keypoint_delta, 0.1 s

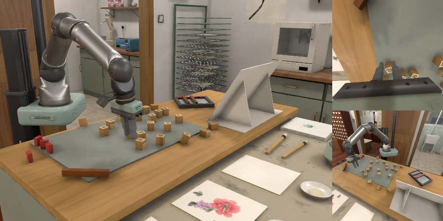R -118 382 939, 9 99 10, -76 0 65, 22. Base. Camera 468, 0 30 95, 100 -1 0

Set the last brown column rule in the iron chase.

R500500500497500503504500498 B500500451
